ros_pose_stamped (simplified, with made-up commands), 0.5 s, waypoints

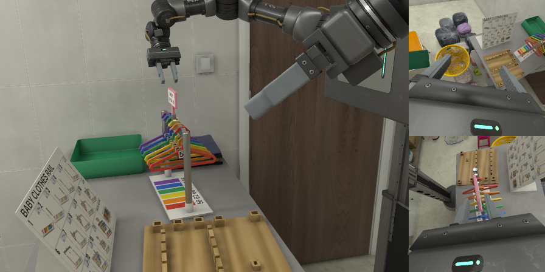R 565 -437 1266, -4 70 -71, 100 5 0, 34. L 591 451 1379, 59 -49 -64, -64 -77 0, 110. Base. Camera 784 865 1472, -24 -92 -30, -97 26 -3
right_pose: {position: {x: 0.5646, y: -0.4366, z: 1.2659}, orientation: {x: -0.636, y: -0.672, z: -0.261, w: 0.276}}
right_gripper: {position: 0.0339}
left_pose: {position: {x: 0.5915, y: 0.4508, z: 1.3790}, orientation: {x: 0.852, y: -0.309, z: 0.397, w: 0.146}}
left_gripper: {position: 0.1100}
base: {forward: 0.0000, left: 0.0000, turn_left: 0.000}

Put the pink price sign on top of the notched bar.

right_pose: {position: {x: 0.5646, y: -0.4961, z: 1.2841}, orientation: {x: -0.694, y: -0.595, z: -0.307, w: 0.265}}
right_gripper: {position: 0.0804}
left_pose: {position: {x: 0.5916, y: 0.4505, z: 1.3789}, orientation: {x: 0.852, y: -0.309, z: 0.397, w: 0.146}}
